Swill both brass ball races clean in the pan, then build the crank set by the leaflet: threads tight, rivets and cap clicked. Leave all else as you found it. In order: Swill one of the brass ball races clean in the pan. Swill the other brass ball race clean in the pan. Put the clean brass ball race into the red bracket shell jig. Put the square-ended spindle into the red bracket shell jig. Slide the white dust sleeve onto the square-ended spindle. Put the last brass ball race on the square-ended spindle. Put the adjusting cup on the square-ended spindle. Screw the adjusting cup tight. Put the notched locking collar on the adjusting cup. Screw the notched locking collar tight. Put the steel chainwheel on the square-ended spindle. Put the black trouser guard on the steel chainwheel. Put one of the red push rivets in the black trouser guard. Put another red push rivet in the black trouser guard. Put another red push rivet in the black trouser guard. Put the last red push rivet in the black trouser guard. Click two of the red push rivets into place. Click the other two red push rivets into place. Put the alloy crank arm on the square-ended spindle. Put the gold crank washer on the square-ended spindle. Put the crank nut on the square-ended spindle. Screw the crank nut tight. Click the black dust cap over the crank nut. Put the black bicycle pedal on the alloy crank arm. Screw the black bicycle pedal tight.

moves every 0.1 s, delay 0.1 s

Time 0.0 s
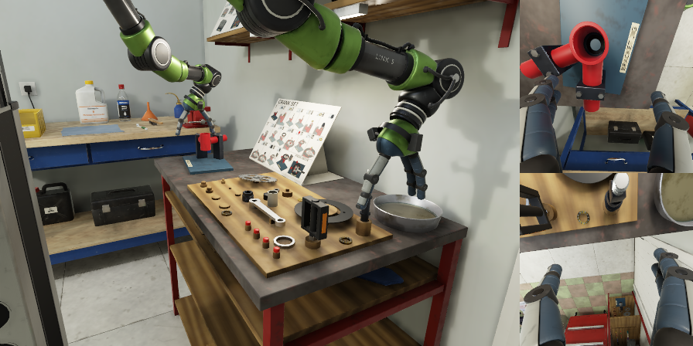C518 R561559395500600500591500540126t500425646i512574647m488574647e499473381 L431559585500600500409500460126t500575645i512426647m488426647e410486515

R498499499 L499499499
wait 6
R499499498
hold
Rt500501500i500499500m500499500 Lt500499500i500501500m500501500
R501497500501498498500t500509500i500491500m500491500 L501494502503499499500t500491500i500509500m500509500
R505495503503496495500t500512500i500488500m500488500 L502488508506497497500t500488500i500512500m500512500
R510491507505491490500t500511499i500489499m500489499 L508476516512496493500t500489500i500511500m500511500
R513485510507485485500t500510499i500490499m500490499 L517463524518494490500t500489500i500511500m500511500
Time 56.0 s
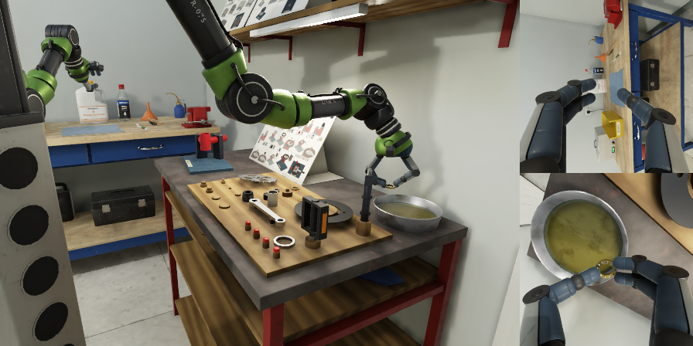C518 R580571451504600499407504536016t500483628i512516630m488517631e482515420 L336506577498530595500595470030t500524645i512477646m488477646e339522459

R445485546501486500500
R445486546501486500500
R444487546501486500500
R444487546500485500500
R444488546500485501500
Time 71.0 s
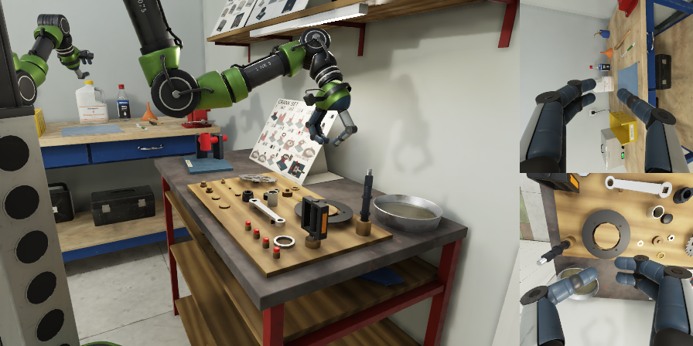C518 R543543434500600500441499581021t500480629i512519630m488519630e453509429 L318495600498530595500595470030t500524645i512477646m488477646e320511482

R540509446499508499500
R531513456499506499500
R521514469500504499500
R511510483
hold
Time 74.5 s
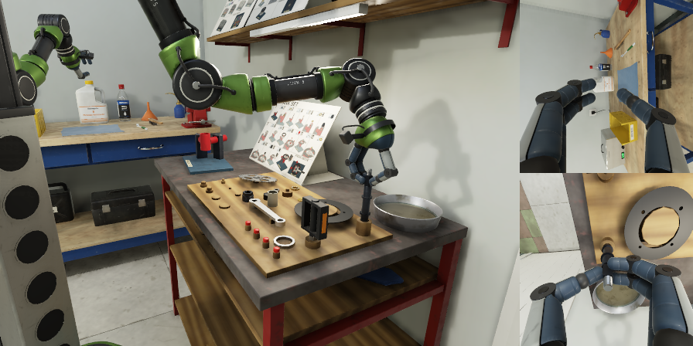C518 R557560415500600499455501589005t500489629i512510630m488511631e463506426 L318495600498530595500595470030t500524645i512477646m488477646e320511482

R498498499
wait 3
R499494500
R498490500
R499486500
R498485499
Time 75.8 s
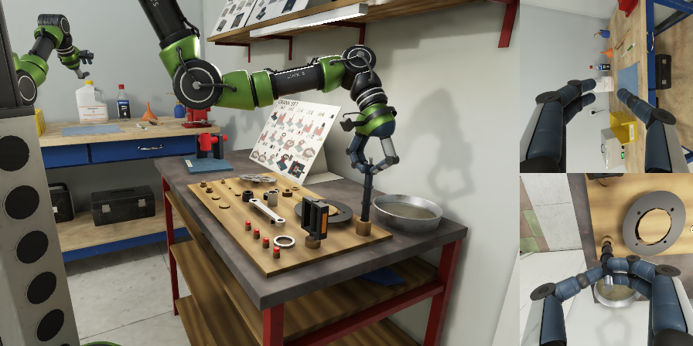C518 R557552415500600499455501589005t500489629i512510630m488511631e463506426 L318495600498530595500595470030t500524645i512477646m488477646e320511482

R488479514500496500500
R477478528500492500500
R467477541500489500500
R460478551500486500500
R457480555501485500500
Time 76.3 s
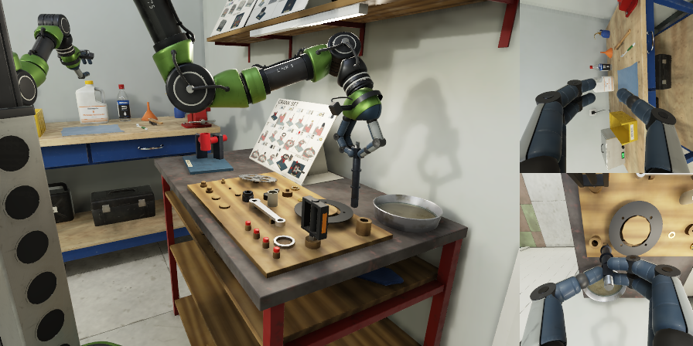C518 R549544427501600499446501584005t500489629i512510630m488511631e456509429 L318495600498530595500595470030t500524645i512477646m488477646e320511482

R456482556501484500500
R456483556501484501500
R455485557501484501500
R456485557501484501500
R455486557501484500500
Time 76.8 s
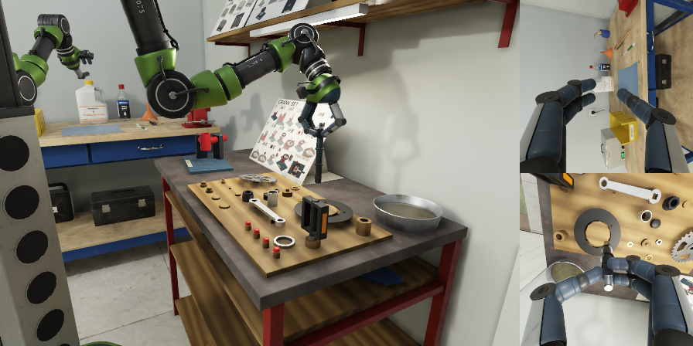C518 R531538451501600500428501570005t500489629i512510630m488511631e444512431 L318495600498530595500595470030t500524645i512477646m488477646e320511482

R456486557500484500500
R455487557500484500500
R456488558501484501500
R456488558501484501500
R456489558501484501500
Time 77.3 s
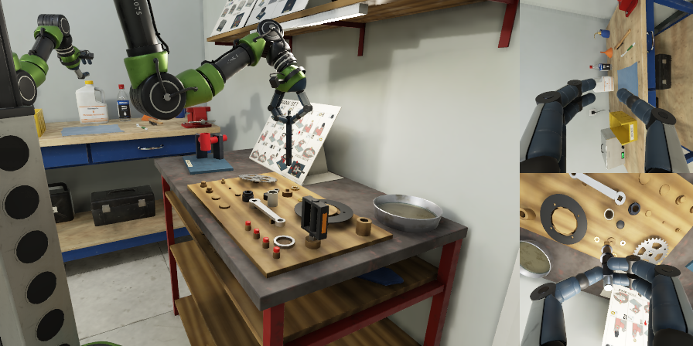C518 R514533475501600500415501552005t500489629i512510630m488511631e437512434 L318495600498530595500595470030t500524645i512477646m488477646e320511482

R456489558501484501500
R456489558501484501500
R456489558501484501500
R455489558501484501500
R455490559501483500500
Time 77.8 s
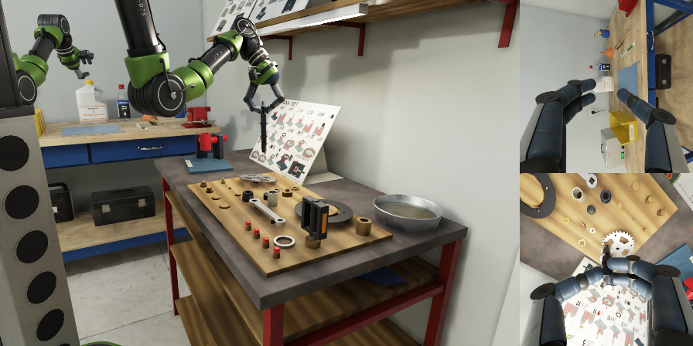C518 R497529499501600500405501531005t500489629i512510630m488511631e436512440 L318495600498530595500595470030t500524645i512477646m488477646e320511482

R456490559501483500500
R456491558501484500500
R456491558501484501500
R456491558501484501500
R456491558501484501500
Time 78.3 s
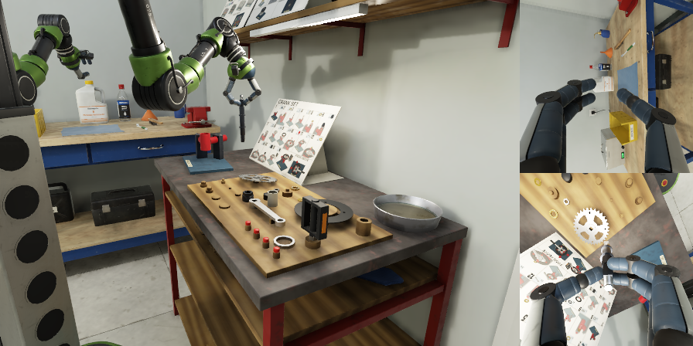C518 R479526523501600500400501509005t500489629i512510630m488511631e435509452 L318495601498530595500595470030t500524645i512477646m488477646e320511482

R456492558501484501500
R456492557501484501500
R456493557501484501500
R456493557501483500500
R456495557501483500500
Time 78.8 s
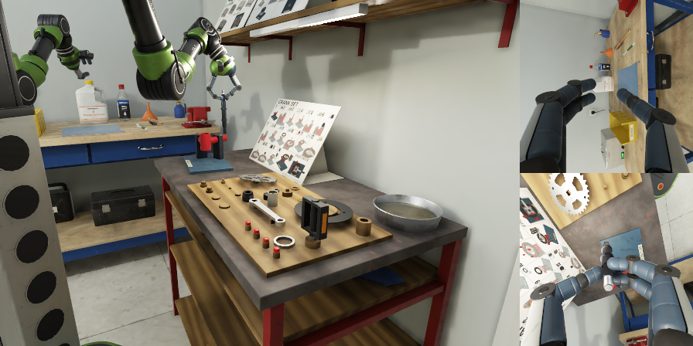C518 R462523547500600501401500486005t500489629i512510630m488511631e432503466 L318495601498530595500595470030t500524645i512477646m488477646e320511482

R456496557501484500500
R457498555501485501500
R460501552501486501500
R468505541501488501500 L500499498
R478507529502491500500
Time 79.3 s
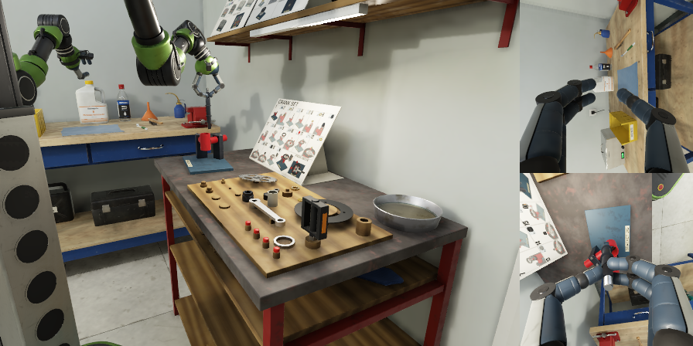C518 R445524570500600500406500466005t500489629i512510630m488511631e427494481 L318495601498530595500595470030t500524645i512477646m488477646e320511482

R489506515
hold
R499500500
hold
Rm500495497
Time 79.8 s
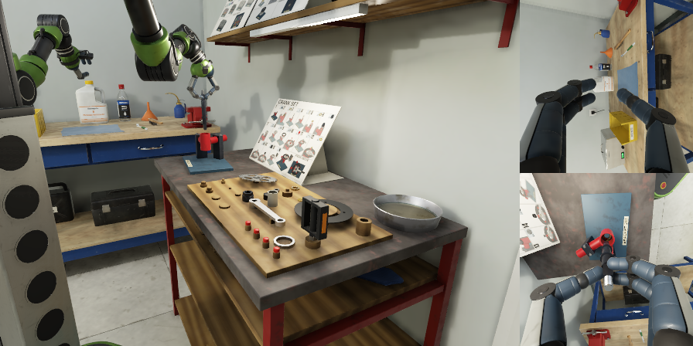C518 R442525574500600502408500462005t500489629i512510630m488511631e426493483 L318495600498530595500595470030t500524645i512477646m488477646e320511482

hold
hold
hold
R502498498
R503498498
